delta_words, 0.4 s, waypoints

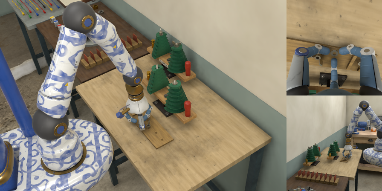R -113 1033 984, 0 100 0, -22 0 98, 27, tips 0 -21 132, 19 11 132, -19 11 132. Base. Camera 1040, -7 67 74, 100 10 0

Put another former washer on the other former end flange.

R down 2 tipaway 0 close 13t500506500i495496500m506497500 B500500500
